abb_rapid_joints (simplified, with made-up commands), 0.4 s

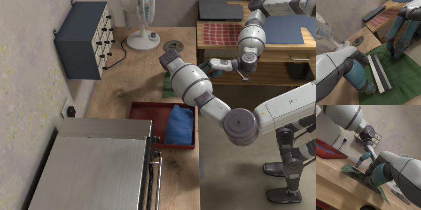R joints 68 55 -85 132 -40 -75 96, 619 -127 859, 72 4 -69, 69 5 72, 0, tips 20 51 154, 32 63 155, 6 62 154. L joints 92 20 -71 81 86 -64 -36, 748 -118 845, 0 1 -100, -3 100 1, 81, tips 21 -9 154, 30 -110 155, 6 -112 155. Torso joints 436. Base. Camera 700 984 1855, 9 -67 -74, -100 -9 -4
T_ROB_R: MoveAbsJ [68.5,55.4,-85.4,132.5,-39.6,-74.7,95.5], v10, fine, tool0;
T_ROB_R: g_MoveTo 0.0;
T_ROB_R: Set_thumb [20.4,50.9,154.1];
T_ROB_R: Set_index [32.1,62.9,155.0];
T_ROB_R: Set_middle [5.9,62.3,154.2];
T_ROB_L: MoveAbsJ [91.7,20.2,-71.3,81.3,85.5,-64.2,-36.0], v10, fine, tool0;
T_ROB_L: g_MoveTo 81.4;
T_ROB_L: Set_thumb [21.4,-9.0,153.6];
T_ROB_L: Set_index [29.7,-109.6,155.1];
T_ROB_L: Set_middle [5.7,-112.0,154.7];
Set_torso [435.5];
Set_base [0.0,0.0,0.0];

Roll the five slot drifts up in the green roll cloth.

T_ROB_R: MoveAbsJ [69.4,55.4,-86.5,132.5,-39.5,-75.1,96.0], v20, fine, tool0;
T_ROB_R: Set_thumb [23.8,76.5,144.5];
T_ROB_R: Set_index [29.0,46.5,147.8];
T_ROB_R: Set_middle [6.8,56.2,150.4];
T_ROB_L: MoveAbsJ [91.3,20.9,-71.4,83.1,85.0,-64.1,-34.8], v30, fine, tool0;
T_ROB_L: g_MoveTo 86.9;
T_ROB_L: Set_thumb [21.3,-4.2,153.6];
T_ROB_L: Set_index [29.7,-111.3,155.0];
T_ROB_L: Set_middle [5.7,-110.9,154.7];
Set_base [-0.1,0.0,0.0];
